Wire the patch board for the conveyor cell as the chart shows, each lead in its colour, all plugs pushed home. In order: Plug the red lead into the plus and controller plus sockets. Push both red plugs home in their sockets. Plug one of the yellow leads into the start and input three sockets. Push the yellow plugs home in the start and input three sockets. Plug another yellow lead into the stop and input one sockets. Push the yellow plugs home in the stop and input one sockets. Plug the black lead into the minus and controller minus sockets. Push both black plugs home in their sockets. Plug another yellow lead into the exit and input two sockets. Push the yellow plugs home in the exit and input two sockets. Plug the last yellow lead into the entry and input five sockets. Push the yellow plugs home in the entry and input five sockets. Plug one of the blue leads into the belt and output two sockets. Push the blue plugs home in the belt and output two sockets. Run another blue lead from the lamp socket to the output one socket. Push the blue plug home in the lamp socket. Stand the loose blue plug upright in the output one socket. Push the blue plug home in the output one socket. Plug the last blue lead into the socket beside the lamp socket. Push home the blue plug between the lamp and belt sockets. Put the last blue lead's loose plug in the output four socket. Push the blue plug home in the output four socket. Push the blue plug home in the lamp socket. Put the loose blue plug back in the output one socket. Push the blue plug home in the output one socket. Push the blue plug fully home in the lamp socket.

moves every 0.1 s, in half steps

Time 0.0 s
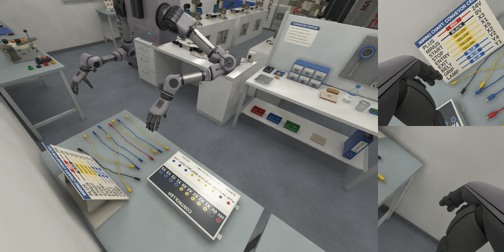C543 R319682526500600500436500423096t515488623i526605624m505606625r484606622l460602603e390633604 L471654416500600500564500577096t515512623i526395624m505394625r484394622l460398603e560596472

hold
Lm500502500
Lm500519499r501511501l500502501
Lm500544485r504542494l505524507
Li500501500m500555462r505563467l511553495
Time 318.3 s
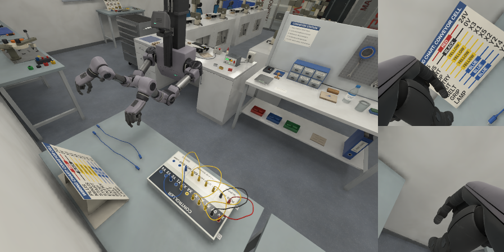C543 R343662489472595515420486442011t515528624i522565626m505544574r489540566l473537559e410671547 L441662417510595469572515568011t515472624i522435626m505457574r489460566l473462559e477673502

R506580491519498521500 L493580504478500486500
R508596490522498526500 L493596504472500483500
R510608486523498528500 L489608505469500480500
R507612486522498526500 L490612507469500480500
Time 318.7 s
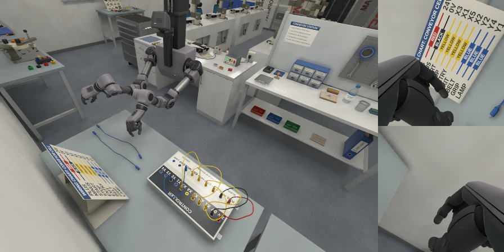C543 R344683487455584530424481438011t515528624i522565626m505544574r489540566l473537559e417682550 L439683418522584451574519565011t515472624i522435626m505457574r489460566l473462559e475689513

R507610486520498523500 L490610507473500485500
R508610487516498520500 L490610507477500487500
R509612489514498517500 L490612507481500489500
R506612491511498512500 L494612506484500491500
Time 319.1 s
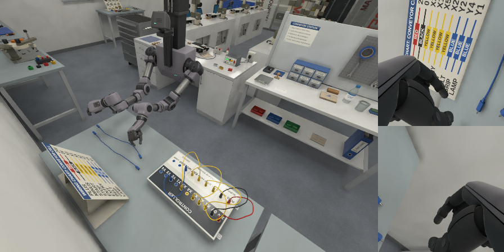C543 R346705485444573539427479435011t515528624i522565626m505544574r489540566l473537559e421691553 L438705419529573439576522562011t515472624i522435626m505457574r489460566l473462559e477703525

R501606494506498508500 L497610502491500494500
R501606497503500505500 L497608502495500496500
R500588500501500502500 L498588501
R500576500 L500576500
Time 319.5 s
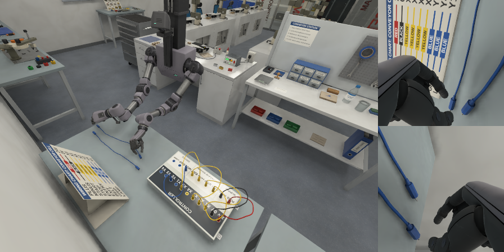C543 R346725484441570540428478434011t515528624i522565626m505544574r489540566l473537559e421695556 L437725419531571436576522561011t515472624i522435626m505457574r489460566l473462559e481710530

R500554500 L502554499
R500538500 L502538499
R499524498 L500524500
R499516498 L500516500
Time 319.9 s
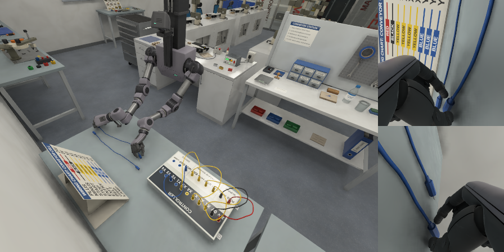C543 R346732484441570540428478434011t515528624i522565626m505544574r489540566l473537559e419695556 L437732419531571436576522561010t515472624i522435626m505457574r489460566l473462559e483712531

hold
L500506500
Rt502500500
Lt502501500
R499504503t502501500i500498500 Lt502499500i500501500
Rt502505500i500495500 Lt502496500i500505500
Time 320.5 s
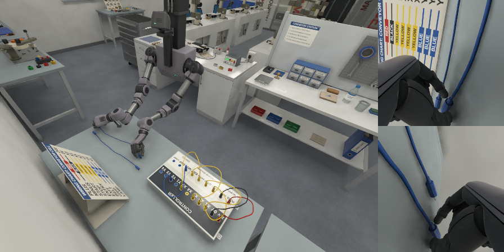C543 R346732484441571540428478434011t513528624i522565626m505544574r489540566l473537559e419695556 L437733419531570436576522561010t513471624i522435626m505457574r489460566l473462559e483712531

Ri500495500
Ri500494500 Lt502496500i500505500
Rt502505500i500494500 Lt502496500i500505500
Ri500494500 Lt502496500i500505500
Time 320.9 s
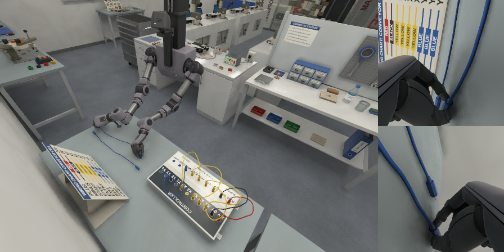C543 R346733484442571540428478434003t513533624i521558626m505544574r489540566l473537559e419695556 L437733419531570436576522561003t513468624i521442626m505457574r489460566l473462559e483712531

Rt502500500i500498499 Lt502496500i500506500
Rt502502499i500497498m500500499r500500499l500500499 Lt502498500i500502499m500500499
Rm500500498r500500498 Lm500500498r500499499l500500499
Rl500500498 Lr500499498l500500498
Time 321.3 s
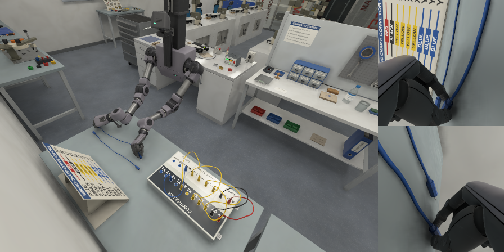C543 R346733484441571540428478434003t513533624i521557625m505544573r489540565l473537559e419695556 L437733419531570436576522561003t513467625i521442626m505457573r489460565l473462559e483712531

Rt502502500i500498500m500500498 Lm500500498
hold
hold
R502494503499500498500t502504499i500496498r500501499 L499494498501500502500t502497499i500504499
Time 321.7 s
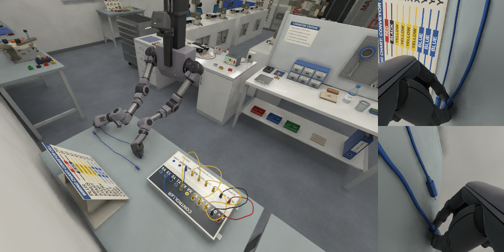C543 R346733484442571540428478434003t513533624i521557626m505544572r489540564l473537557e419695556 L437733419531571436576522561002t514467625i521442626m505457572r489459564l473462557e483712531

R502482506497500495500t502508498i499491497m500500498r500501498l500501499 L498482497505500504500t502492497i499508497m500500498r500500498l500499499
R502468506492498488500t501510497i499490496m500500497r500500497l500500498 L498466494511498509500t501491497i499510497m500500497r500500497l500500498
R502456503488498482500t501506498i500494498m500500497r500500497l500500498 L496452491517498515500t501494498i500506498m500500497l500500498
R505448504483498475500t502507498i500494498m500500497r500500497l500500498 L492442488521498520500t501496499i500504499m500500497r500500497l500500498
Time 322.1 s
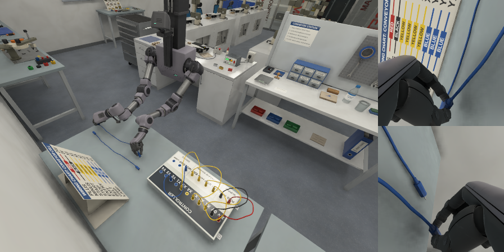C543 R346726485448578534427481434002t513533624i521556625m505544569r489541561l473538555e421698558 L436726418526578443574522564001t514467624i521443626m505457568r489459561l473462556e482709528

R508440504482496469500t502508498i499493498m500500497r500500497l500500498 L488434489526498524500t502495499r500499498l500499498
R509434506481496467500t502509498i499491497m500500497r500501497l500501498 L486428490528498524500m500499498
R511436505481496467500t502510497i499490496m500500497l500501498 L484430491528498524500t501494499i499506498r500499499l500499499
R514436503479498468500t502511497i499489496m500500497r500501498l500501498 L482430495529498526500t501496499i500505498
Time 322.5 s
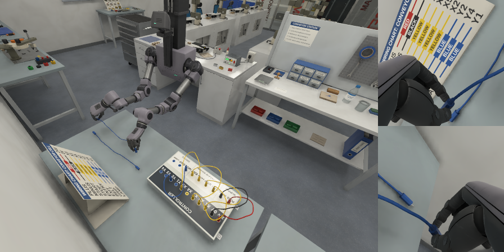C543 R349714486467592520426488434001t513534624i521556625m505544565r488542558l473539553e422697558 L433712416511591460569522569002t514466624i521443626m505456566r488458559l473461554e480701520

R516436502481498467500m500501498r500501498l500501498 L479432497529498526500
R519438499481496467500t503511497 L477432498528498524500t501494498i499506497
R521436498479496466500 L473434499528498524500t501495498i500504498m500500499l500500499
R525438498479496466500 L471432500529498526500
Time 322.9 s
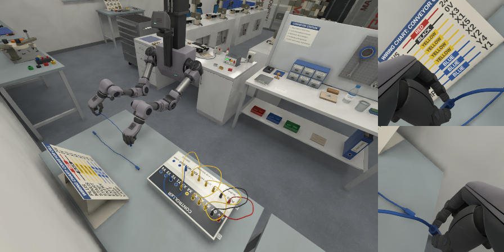C543 R354701485490599505425496434001t512534624i521556626m505545563r488542556l472539551e418694556 L427699417495598479564519574002t513466624i521443625m505456566r488458559l473461553e479691511

R526440495481498467500 L468434502529498526500i500504499
R529440493481498467500 L465434505528498524500t501496499m500500501
R532438491479496466500 L462434508528496524500l500500501
R534440489479496466500 L459434511528496524500
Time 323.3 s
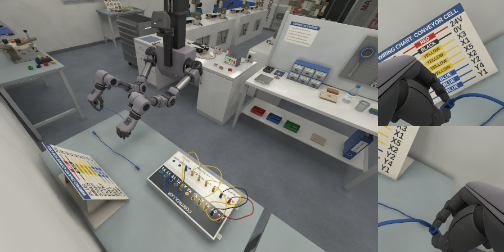C543 R362689483513599491427503432001t512534624i521556626m505545563r488542556l472539551e414689554 L419685419478597499559515579002t513466624i521443625m505456566r488458559l473461553e477679504

R538440489481496467500 L453436512528498527500
R542444487481498467500 L450438515527498525500r500500501
R544444483481498467500 L448438516528498524500
R547444480479496466500 L443436519528498524500t502495499i500506498r500501500
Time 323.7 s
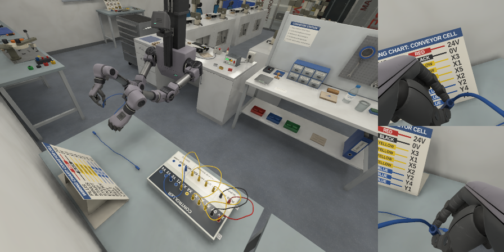C543 R371677479535591478430510429001t512534624i521556626m505545563r488542556l472539551e411685553 L408672423461590518556508582002t513466624i521443625m505456566r488458559l473461554e476666500

R552440477478496467500 L440436521528498527500t502496499i500505498r500500499
R557442477478496467500 L435436525528498527500i500504499
R558446475481496467500 L436440526527498525500t501495499i500505499
R549454477483496471500 L443448523523498520500t501493499i500506498m500500499l500500499
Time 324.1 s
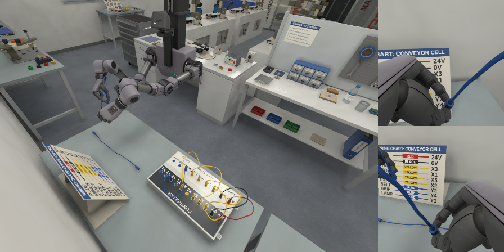C543 R382666474553579468434514426001t512534624i521556626m505545563r488542556l472539551e411683551 L396660428447579532555503584002t514466624i521443626m505456566r488458558l473461554e473651499

R540464481486498478500t504509497i499491496m500500499r500501500l500501499 L455460518518498517500t501493498i499508497m500500498r500500499
R522482490492500488500t504510497i499490496 L475478509t501492498i499509497m500500497r500499498l500499498
Rt503509497i499491496 L491494504502498503500t502493498i500507497
R500500500t503505499i500495498 Lt502496499i500503499m500500499
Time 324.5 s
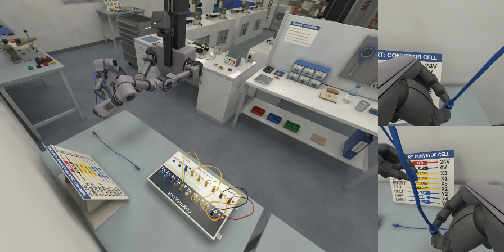C543 R388661472560571464436516425002t513534624i521556625m505545562r488543556l472540550e412682551 L389655431441572537553500585001t513466624i521444625m505456563r488457557l472460552e472644500

Rt503504499i500496499m500500502r500499502l500499502 Lm500500501r500501501l500500501
Rm500499503 Lm500500502r500501502l500501501
Rm500499503r500499503l500499502 Lt501497499m500500503l500501502
Rt501505499m500500502r500499502l500499502 L502500499
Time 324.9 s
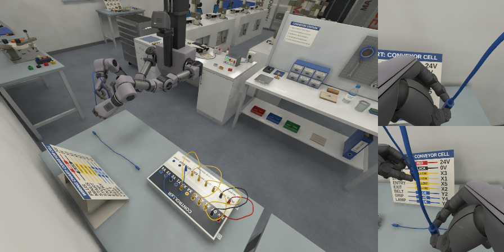C543 R388661472560571464436516425002t515533624i521557626m505544565r488542558l472539553e412682551 L389655431441572537553500585002t514466624i521443626m505456566r488458558l473461553e472645500

R499500498 Lt501496499i500505498r500500501
L501500497
hold
hold
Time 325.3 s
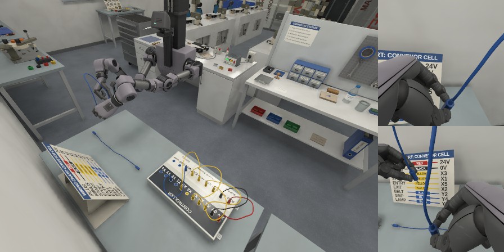C543 R388661471560571464436516425003t514533624i521557626m505544566r488541559l473539554e411682551 L389655430441572537553500585002t513466624i521444625m505456567r488458559l473461554e472644500

hold
hold
B500501500
B502506502
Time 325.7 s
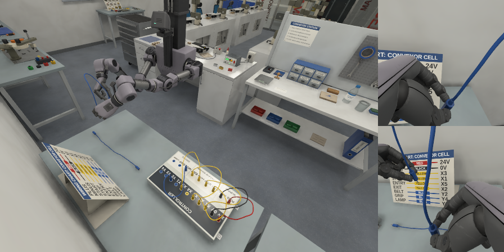C543 R388661471560571464436516425003t514533624i521557626m505544566r488541559l473539554e412682551 L389655430441572537553500585002t513467624i521444625m505456567r488458559l473461554e472644500

Rt500505499m500500501 B505515504
R503500498 B509525506
B513534508
B516543511
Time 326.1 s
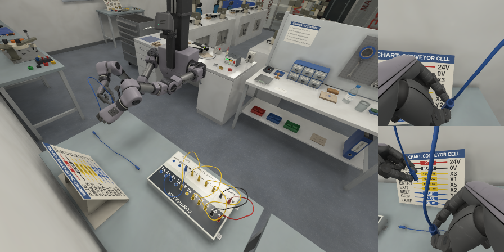C543 R397661460561571465438516423002t513533624i521557626m505544567r488541559l473539554e418682542 L400655419440572536552500586002t513467624i521444625m505456567r488458559l473461554e480644492

B518550513
B519557515
B521562516
B523565517
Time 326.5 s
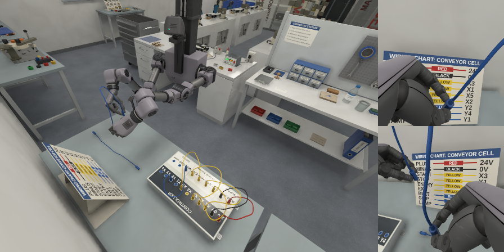C543 R420661437563571467441516421002t513533624i521557626m505544567r488541559l473539554e436682521 L424655396439572533548500588002t513467624i521444625m505456567r488458559l473461554e499644473

B524568517
B524569518
B523568518
B523565517
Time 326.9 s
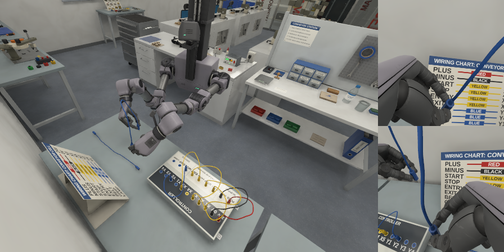C543 R444661413564571470445516418002t513533624i521557626m505544567r488541559l473539554e459682495 L450655372437572530544500590002t513467624i521444625m505456567r488458559l473461554e524644451

B522563516
B520557514
B518551513
B516543511
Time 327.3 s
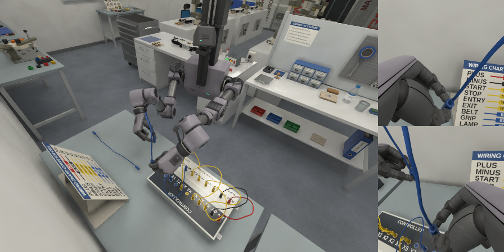C543 R470661389565571473449516416002t513533624i521557626m505544567r488541559l473539554e479682474 L478655349436572528540500592002t513467624i521444625m505456567r488458559l473461554e547644432

B513536510
B510528508
B506519505
B503509502
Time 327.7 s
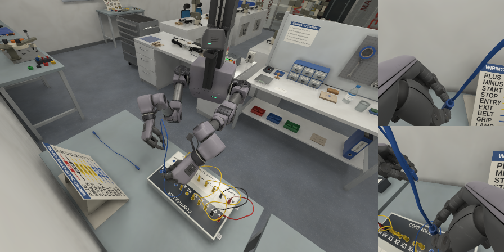C543 R482661380566571475450516415002t513533624i521557626m505544567r488541559l473539554e490682463 L490655340436572526538500593002t513467624i521444625m505456567r488458559l473461554e559644424

hold
hold
hold
hold
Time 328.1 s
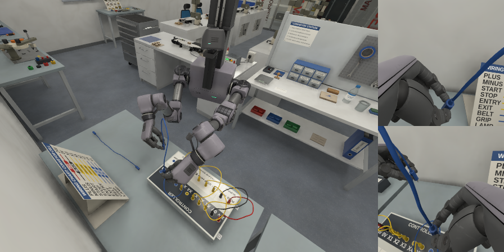C543 R481661381566571475450516415002t513533624i521557626m505544567r488541559l473539554e491682463 L490655340436572526538500593002t513467624i521444625m505456567r488458559l473461554e559644423

hold
hold
hold
hold
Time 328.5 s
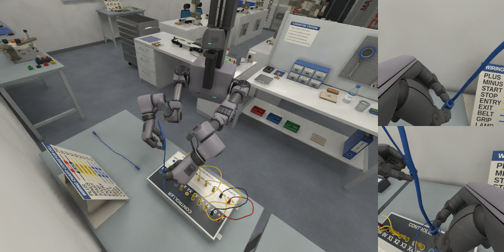C543 R481661381566571475450516415002t513533624i521557626m505544567r488541559l473539554e491682463 L490655340436572526538500593002t513467624i521444625m505456567r488458559l473461554e559644423

hold
hold
hold
hold
R503518505500496500500t501506498i500494498 L503520505502502499500t501494499
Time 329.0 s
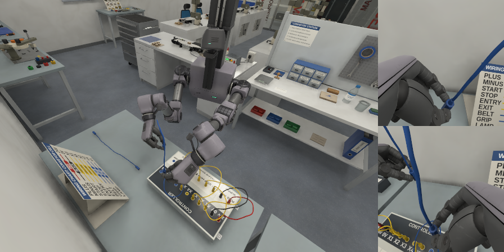C543 R481661381566571475450515415002t513533624i521557626m505544567r488541559l473539554e491682463 L490655340436572526538500593002t513466624i521444625m505456567r488458559l473461554e559644423

R506538513500492500500m500500499 L506544513503506498500t501493498i500505498m500500499
R513560527500484500500t501508498i499492497r500500499l500501499 L513568527508514497500t501492498i499506498r500500499l500500499
R519570540501478502500m500500498r500501499 L519578540509522496500t501494498
R524578547501472502500 L523586545513526494500t502493498i500507498m500500499r500500498
